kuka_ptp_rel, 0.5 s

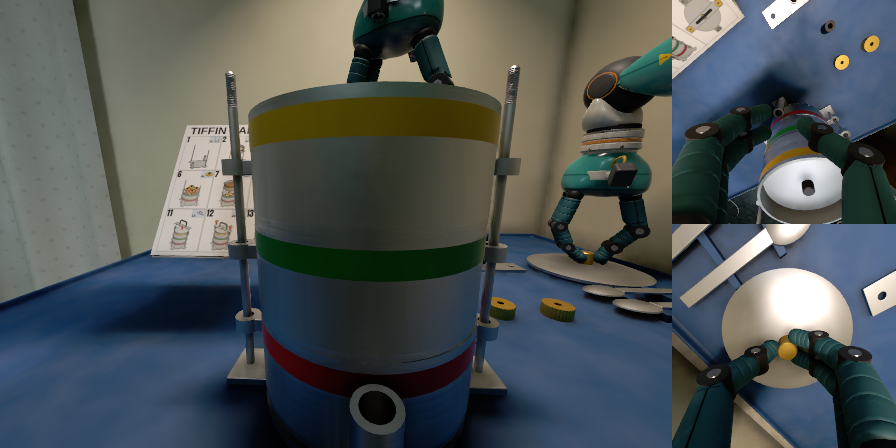R joints 114 52 -96 57 -72 80 132, 648 -247 39, 0 0 -100, 27 96 0, 8, tips 0 -13 146, 12 12 147, -12 14 147. L joints 130 50 -80 95 -68 93 -39, 470 48 193, 0 1 -100, -38 -92 0, 23, tips 0 21 145, 12 -20 146, -12 -19 147. Torso joints 414. Base. Head 16 11. Camera 189 26 151, 94 28 -18, 28 -96 0

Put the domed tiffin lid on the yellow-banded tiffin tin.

R: PTP_REL {A1 -0.06, A2 0.02, A3 -0.01, A4 0.09, A5 -0.01, A6 -0.05, A7 0.05}
R: GRIP(0.0)
R: SET_thumb({thumb_x 0.0, thumb_y -3.1, thumb_z 2.0})
R: SET_index({index_x 0.0, index_y 1.3, index_z 1.1})
R: SET_middle({middle_x 0.0, middle_y 1.3, middle_z 0.5})
L: PTP_REL {A1 -5.92, A2 -6.49, A3 -4.89, A4 -14.37, A5 -5.40, A6 -5.05, A7 9.50}
L: GRIP(23.2)
